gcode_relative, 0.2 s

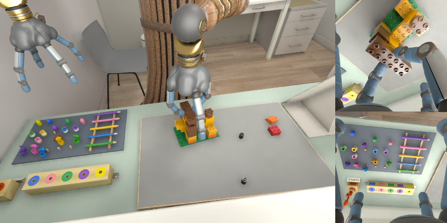R 585 -39 269, 0 0 -100, 0 100 0, 195, tips 0 -110 179, 109 0 179, 0 109 179, -109 0 179. L 424 424 156, 0 0 -100, -76 66 0, 25, tips 0 20 177, 127 0 173, -1 -25 178, -116 0 177. Base. Camera 807 641 595, -55 -45 -71, -56 82 -9

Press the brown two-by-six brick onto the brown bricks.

T1 G91 G1 X-0.1 Y-0.4 Z0.0
T2 G91 G1 X-0.1 Y-3.6 Z-3.9 A0.0 B0.0 C0.0 S10.0
